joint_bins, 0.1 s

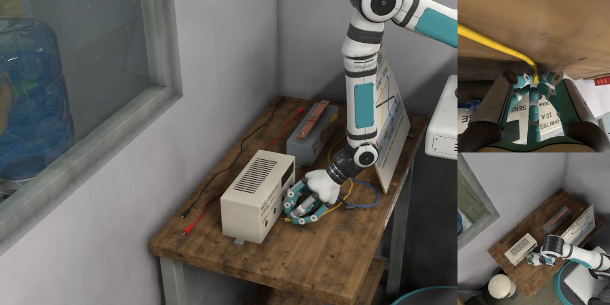R joints -33 53 131 2 -51 -27, 478 269 23, 62 37 -69, 29 71 64, 13, tips 0 -15 147, 20 -1 148, 8 11 145, -8 11 145, -14 -5 146. Torso joints 756. Base. Camera -12 1611 1069, 38 -77 -51, -91 -42 -5

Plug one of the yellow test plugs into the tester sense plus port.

128 129 128 128 127 128 2 128 133 125 122 130 123 124 123 123 131 123 123 134 130 123 128 128 128 128
